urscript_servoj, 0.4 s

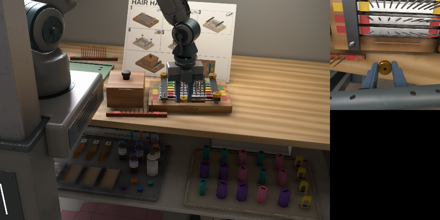R joints 22 53 -36 118 63 31 58, 333 -342 69, 1 0 -100, 28 -96 0, 26. Torso joints 585. Base. Camera -883 -466 716, 86 13 -49, 16 -99 2
servoj([0.3872, 0.9198, -0.6243, 2.0510, 1.1079, 0.5488, 1.0164])
rq_move(194)
set_torso([0.585])
set_base([0.000, 0.000, 0.0000])

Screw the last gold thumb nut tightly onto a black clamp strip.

servoj([0.4605, 0.8406, -0.5053, 2.0669, 0.9135, 0.4715, 0.4728])
rq_move(254)
set_base([0.000, 0.000, 0.0004])
